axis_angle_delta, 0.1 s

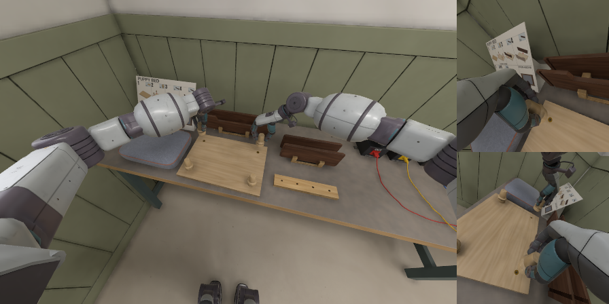R 716 -117 963, 0 0 -100, 33 94 0, 26, tips 21 34 153, 34 80 155, 8 80 154. L 782 219 959, 0 1 -100, -76 -66 0, 26, tips 21 -33 153, 34 -79 155, 9 -80 154. Base. Head 5 50. Camera 129 6 1526, 64 6 -77, 9 -100 0

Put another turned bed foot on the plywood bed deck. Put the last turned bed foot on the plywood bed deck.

right position: 0.0 0.0 -0.6; gripper: 1.1; thumb: 0.4 3.6 -1.3; index: -0.3 -1.9 -0.6; middle: -0.1 -1.8 -0.7
left position: 0.0 0.0 -0.6; rotation: 0.08 -1.00 -0.01 0.5; gripper: 1.2; thumb: 0.3 -3.6 -1.3; index: -0.3 1.8 -0.6; middle: -0.1 1.7 -0.8
base: 0.0 0.0 0.0
head: 0.1 0.0
